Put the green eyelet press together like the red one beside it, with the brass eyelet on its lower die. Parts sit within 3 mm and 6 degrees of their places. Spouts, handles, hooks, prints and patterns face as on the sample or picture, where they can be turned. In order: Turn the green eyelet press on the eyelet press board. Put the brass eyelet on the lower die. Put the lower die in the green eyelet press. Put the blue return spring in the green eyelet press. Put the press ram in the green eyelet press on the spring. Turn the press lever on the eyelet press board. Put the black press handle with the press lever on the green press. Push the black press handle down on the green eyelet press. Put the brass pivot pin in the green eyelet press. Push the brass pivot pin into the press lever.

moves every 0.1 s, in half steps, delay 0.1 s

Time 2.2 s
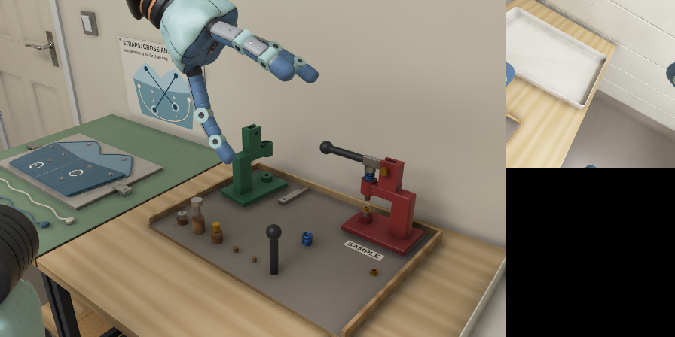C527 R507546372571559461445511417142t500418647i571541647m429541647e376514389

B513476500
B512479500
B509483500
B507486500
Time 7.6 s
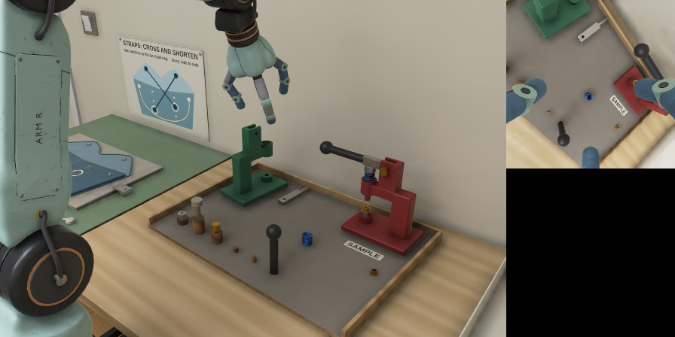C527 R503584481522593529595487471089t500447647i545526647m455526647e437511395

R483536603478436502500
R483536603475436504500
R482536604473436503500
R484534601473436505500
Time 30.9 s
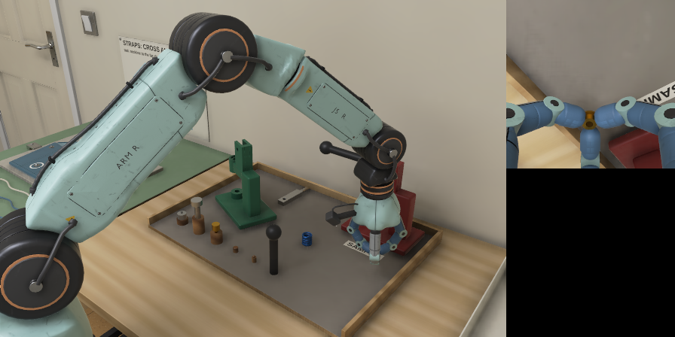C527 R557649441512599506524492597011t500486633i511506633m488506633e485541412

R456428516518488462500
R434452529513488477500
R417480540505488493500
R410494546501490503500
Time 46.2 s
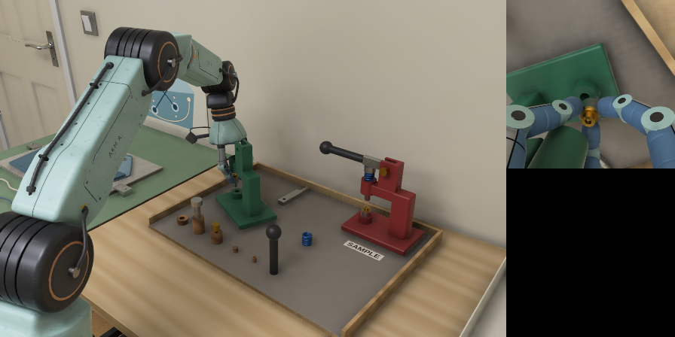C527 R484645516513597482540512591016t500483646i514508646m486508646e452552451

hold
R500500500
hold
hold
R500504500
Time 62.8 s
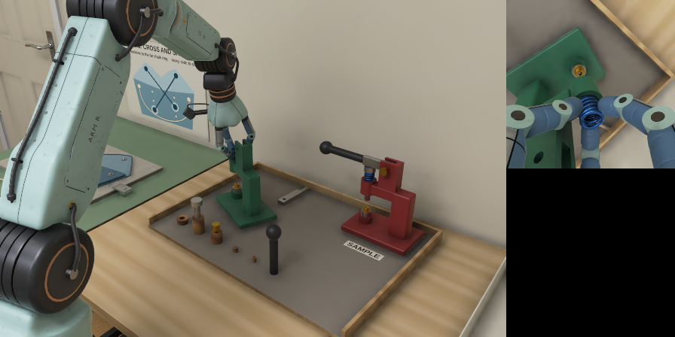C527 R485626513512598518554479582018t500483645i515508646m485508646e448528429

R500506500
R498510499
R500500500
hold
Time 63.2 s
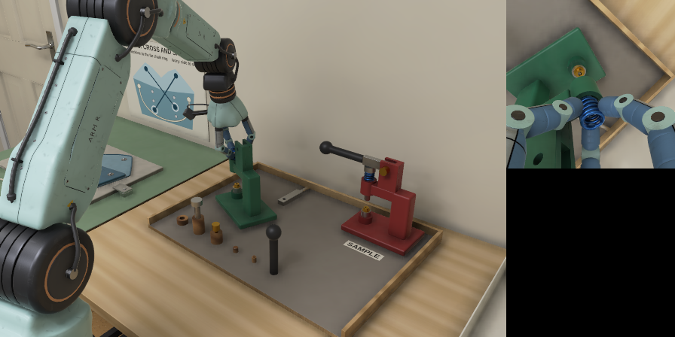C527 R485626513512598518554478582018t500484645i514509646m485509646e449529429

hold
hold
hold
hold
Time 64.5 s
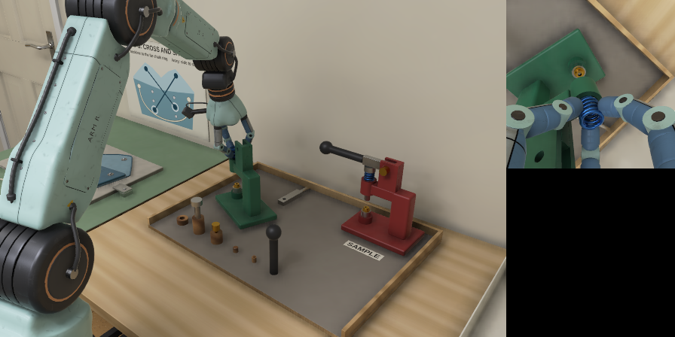C527 R484625513512598518554479582018t500483645i515508646m485508645e448528429

R500506500
R500510500
R500512500
R500500500
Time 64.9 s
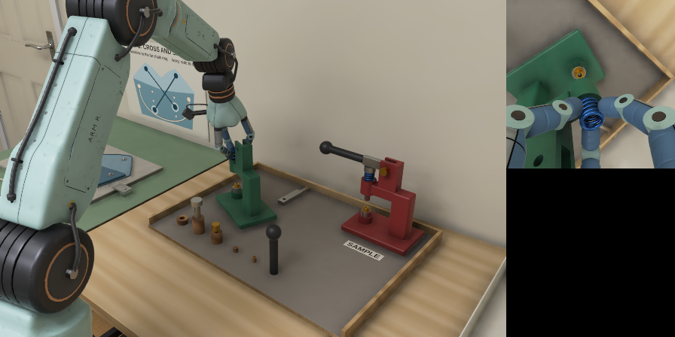C527 R484626514512598518554478582017t500484645i514508646m485509645e448528429

R500498500
hold
hold
hold
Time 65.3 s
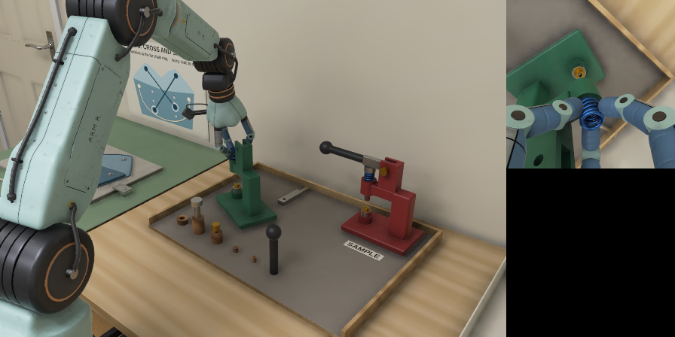C527 R484626513512598518554479582018t500484645i514509646m485509645e448528429

hold
hold
R500504500
R500506500
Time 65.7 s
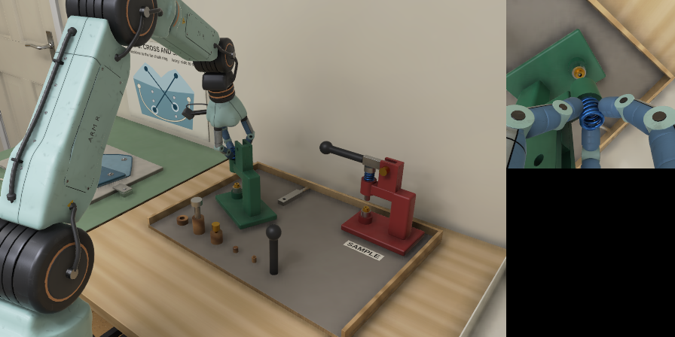C527 R484626514512598518554479582018t500484645i514509646m485509645e448528429

R500510500
R500500500
hold
hold
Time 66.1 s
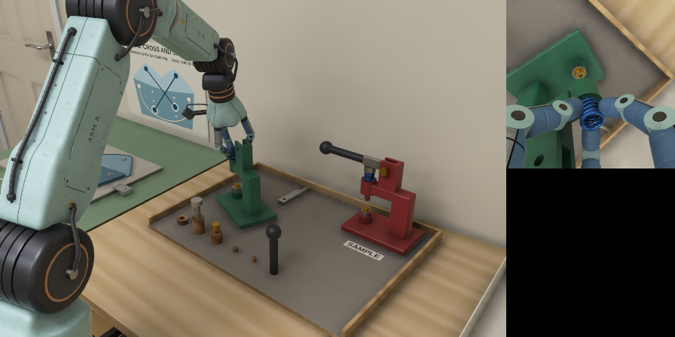C527 R484626513512598518554479582018t500484645i514509646m485509645e448528429

hold
hold
hold
R500498500
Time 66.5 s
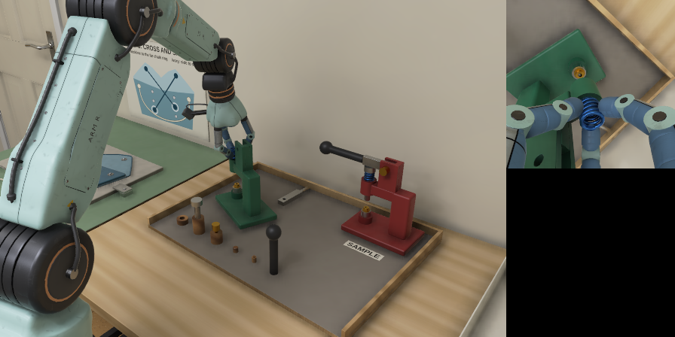C527 R484626514512598518554479582018t500484645i514509646m485509645e448528429

R500496500
R500496500
hold
hold
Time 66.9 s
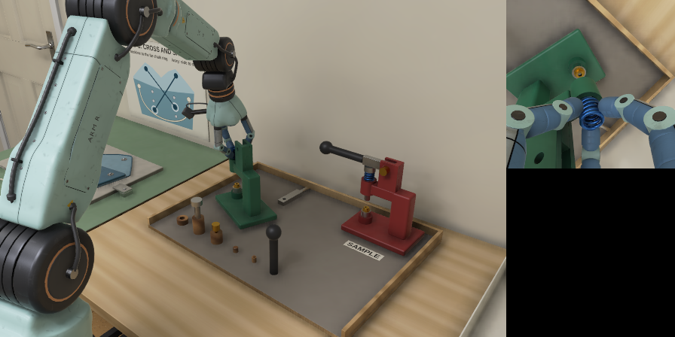C527 R484625513512598518554479582018t500484645i514509646m485509645e448528429

hold
R500502500
R500506500
R500508500
R500510500
R500500500
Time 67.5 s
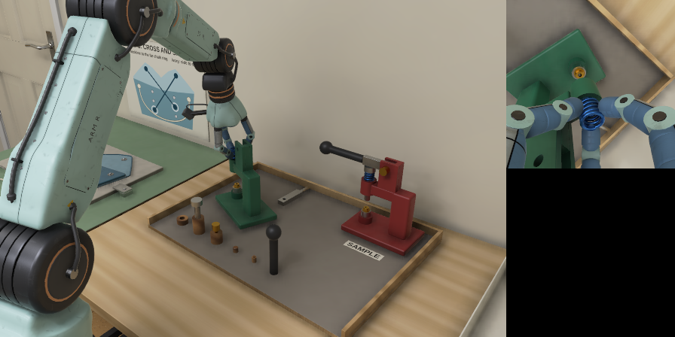C527 R484626514512598518554478582018t500484645i514509646m485509645e448528429

hold
hold
hold
hold
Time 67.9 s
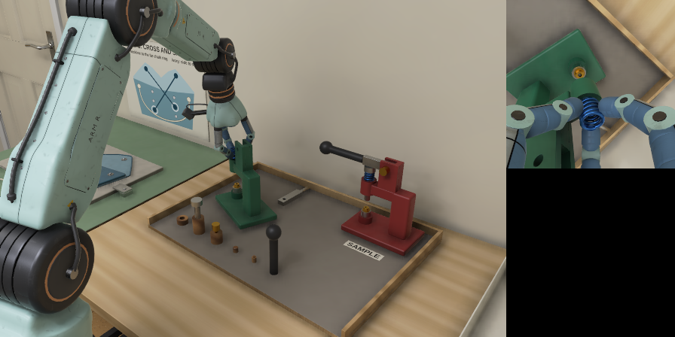C527 R484626514512598518554479582018t500484645i514509646m485509645e448528429

hold
hold
R499504497
R498506499
R500500500
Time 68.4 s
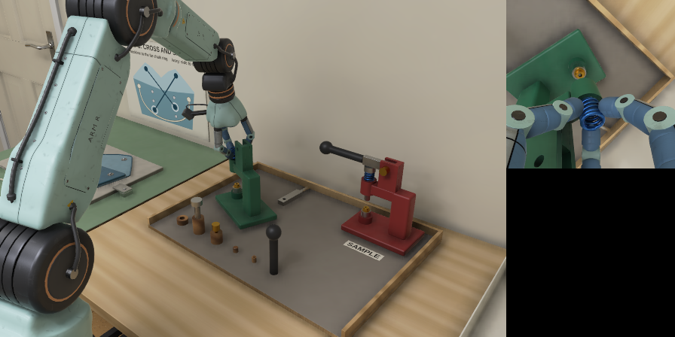C527 R484626513512598518554478582017t500484645i514509646m485509645e448528429

hold
hold
hold
hold
hold
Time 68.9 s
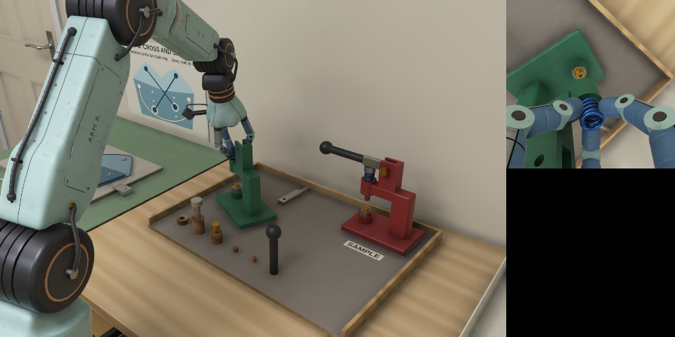C527 R484626513512598518554479582018t500484645i514509646m485509645e448528429

R502498501
R502496501
R502496501
hold
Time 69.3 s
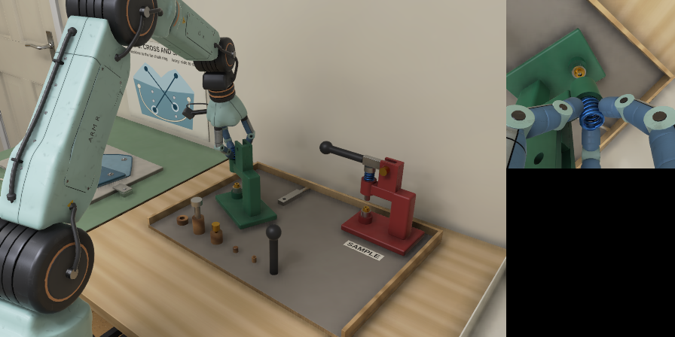C527 R485625513512598517554479582018t500484645i514509646m485509645e448528429

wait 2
R500502500
R500506500
R500508500
R500510500
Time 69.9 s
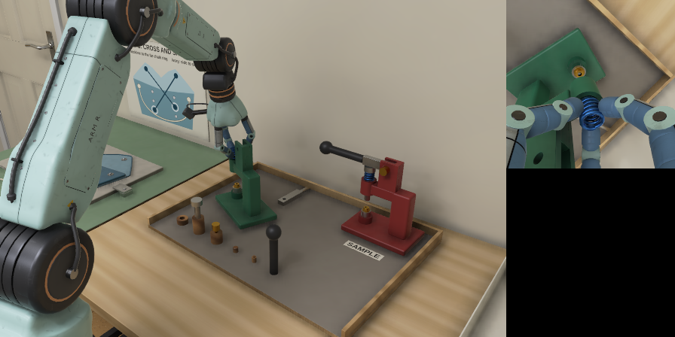C527 R485626514512598518554479582018t500484645i514509646m485509645e448528429

R500500500
hold
hold
hold
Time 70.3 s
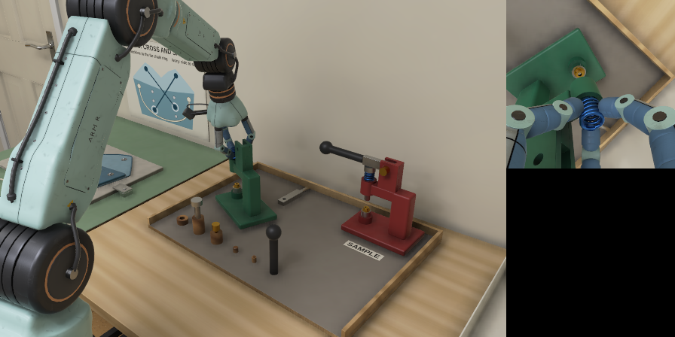C527 R485626514512598518554479582018t500484645i514509645m485509645e448529429

R500500500
hold
hold
R500504500
R500506500
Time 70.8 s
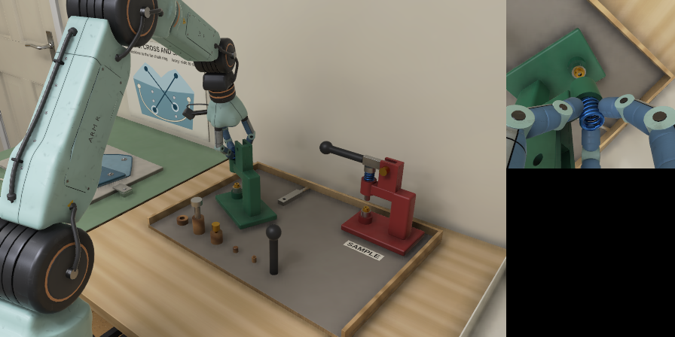C527 R485626514512598518554479582018t500484645i514509645m485509645e448529429

R500500500
hold
hold
hold
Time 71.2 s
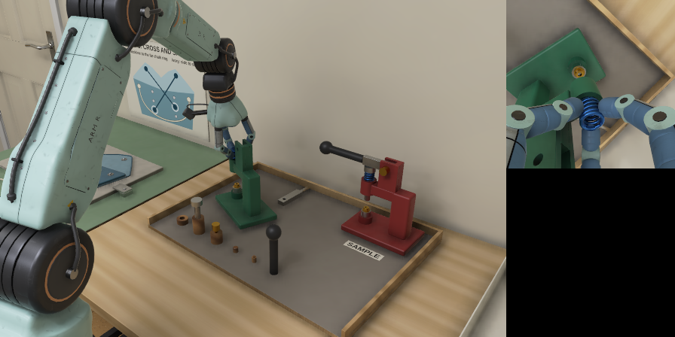C527 R485626514512598518554479582018t500484645i514509645m485509645e448529429

hold
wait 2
R498498499
R497496497
R499496497
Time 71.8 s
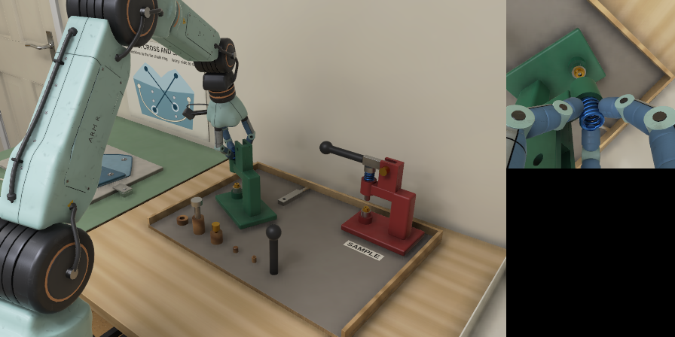C527 R485626513512598518554479582018t500484645i514509645m485509645e448528429

hold
hold
hold
R500502500
R500506500
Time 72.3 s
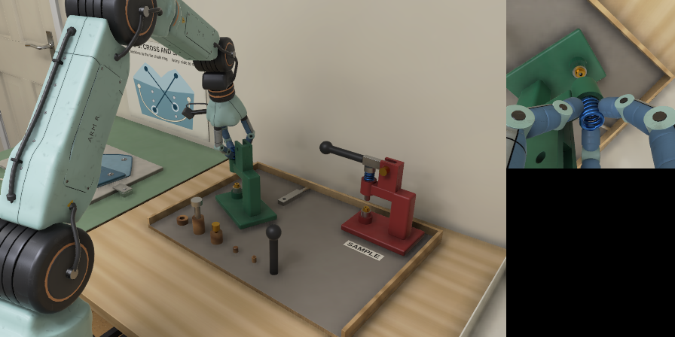C527 R484625513512598518554479582018t500484645i514509645m485509645e448528428

R500508500
R500510500
R500500500
hold
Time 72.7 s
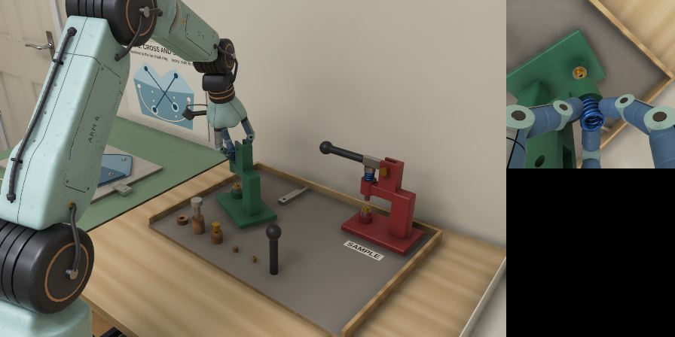C527 R484626513512598518554478582017t500484645i514509646m485509645e448528429

hold
hold
R500500500
hold
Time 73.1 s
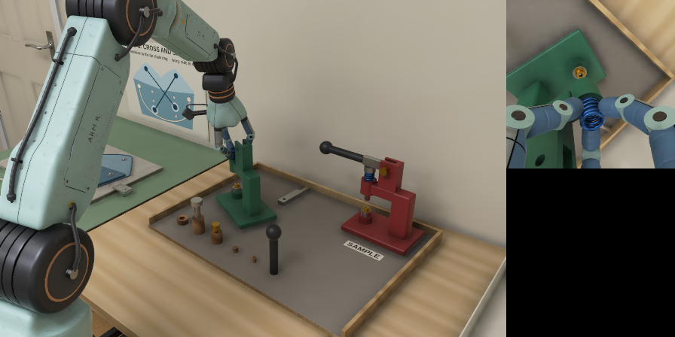C527 R484626513512598518554479582018t500484645i514509646m485509645e448528429

R500502500
R500504500
R500506500
R500510500
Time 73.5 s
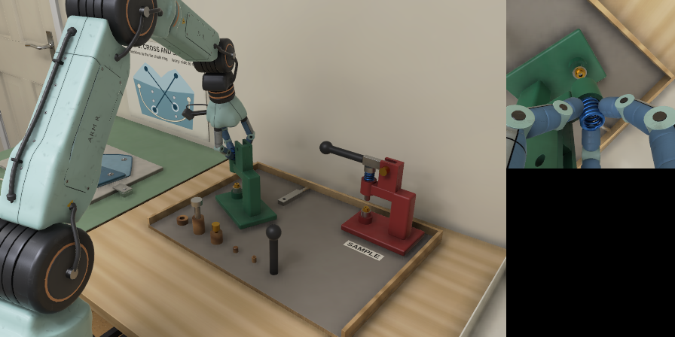C527 R484626513512598518554479582018t500484645i514509646m485509645e448528429

R500500500m511492494
hold
hold
hold
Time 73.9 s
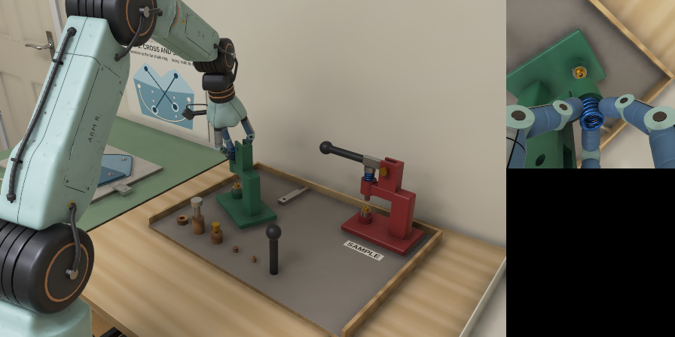C527 R484626513512598518554479582018t500484645i514509646m485509645e448528429

hold
hold
R501498503
R501496503
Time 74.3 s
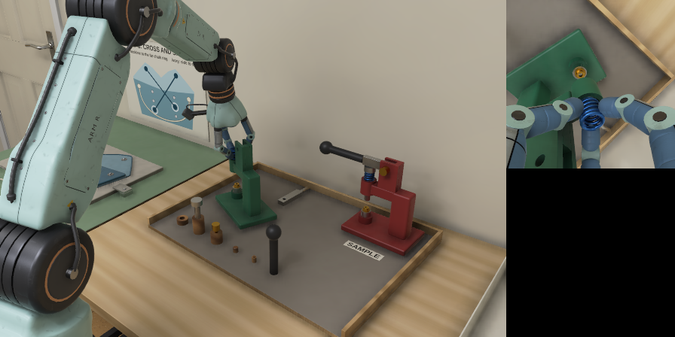C527 R484626513512598517554479582018t500484645i514509646m485509645e448528429

R501496503
hold
hold
hold
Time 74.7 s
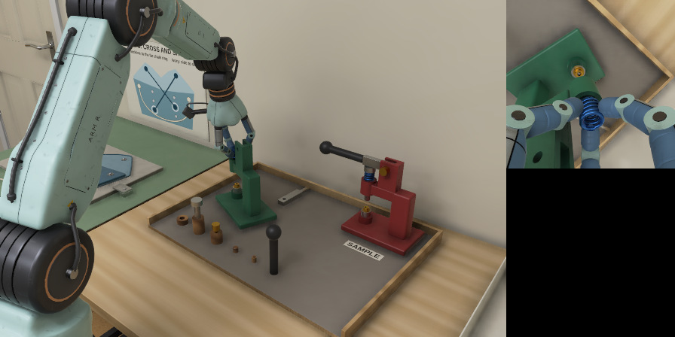C527 R485625514512598518554479582018t500484645i514509645m485509645e448528429

R500490500
R500484500
R500488500
hold
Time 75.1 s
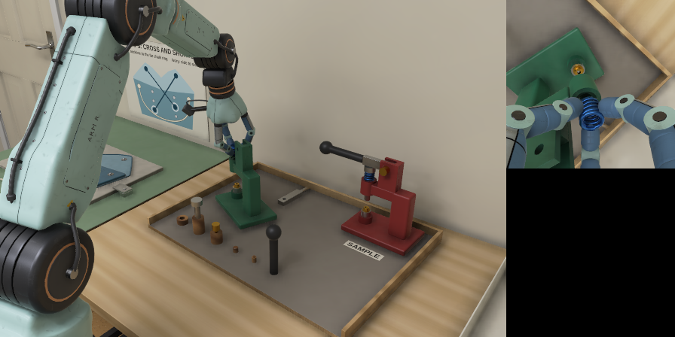C527 R485623514512598518554479582018t500484645i514509645m485509645e448528428

hold
hold
R500492500
R500486500
R500490500i488494495m512494494
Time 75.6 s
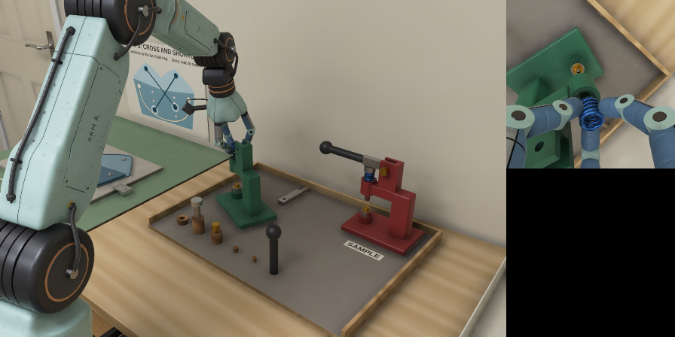C527 R485622514512598518554479582018t500484645i514509645m485509645e448528428

R500496500497500501500
hold
hold
R503510499500502504500
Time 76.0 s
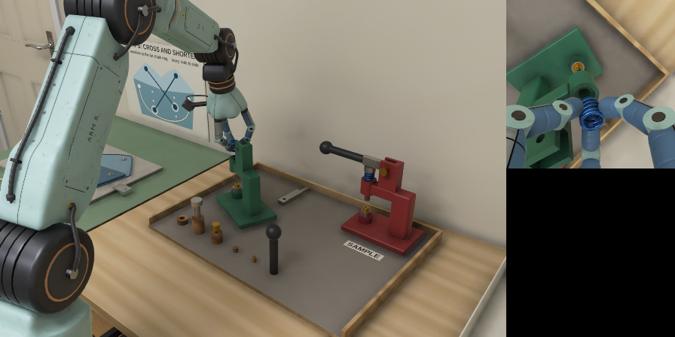C527 R485621514512598516554480582018t500484645i514509646m485509645e448528428

R504518500500502511500
R506520500500500511500
R504518500502500507500
R500512500
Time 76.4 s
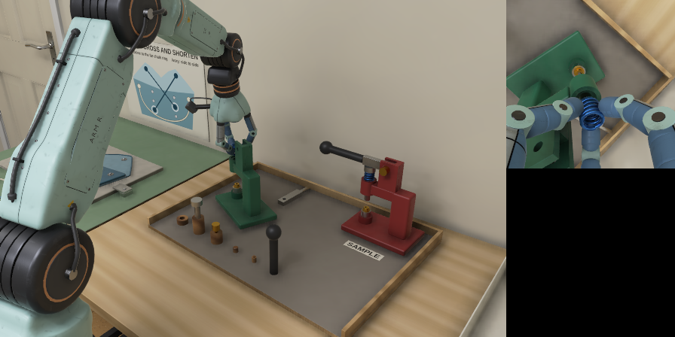C527 R485624514506598517555483581018t500484645i514509646m485509645e450529429

hold
R500500500
hold
hold
R500504500
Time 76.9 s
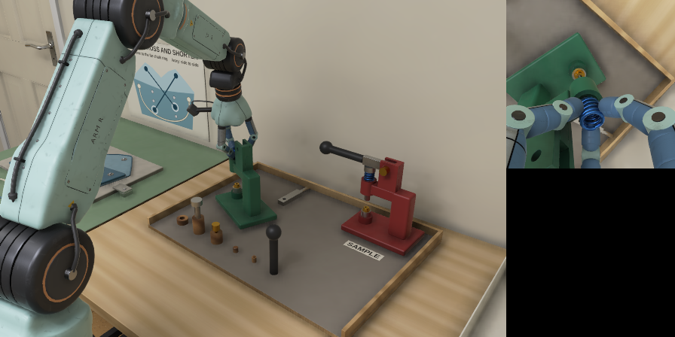C527 R485625514505598517556483581018t500484645i514509646m485509645e450530430

R500506500
R500508500
R500500500
hold
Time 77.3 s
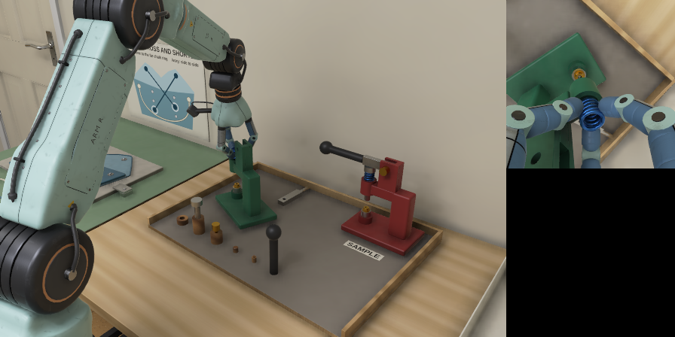C527 R485626514505598517556483581017t500484645i515509646m485509645e450530430

Ri487493493m511493495
hold
hold
hold
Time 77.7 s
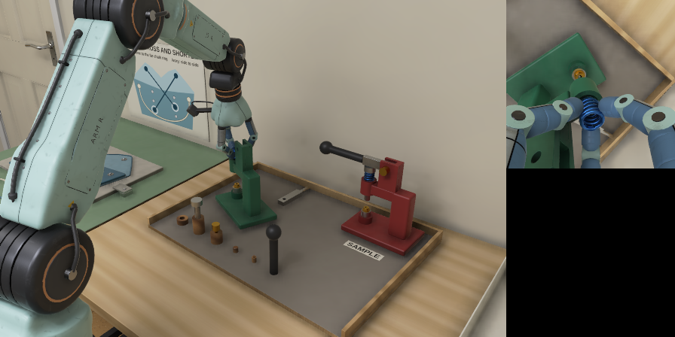C527 R485626514505598517556483581017t500484645i514509646m485509645e450530430

R500502500
R500506500499500502500
R500512500
R500500500500500500500
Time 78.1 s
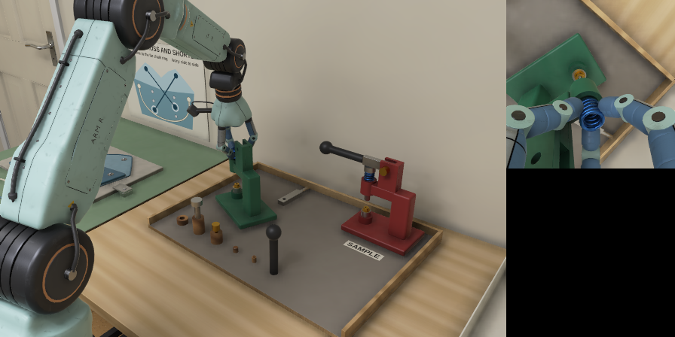C527 R485626514505598517556483581017t500484645i514509646m485509645e451530430

hold
hold
hold
hold
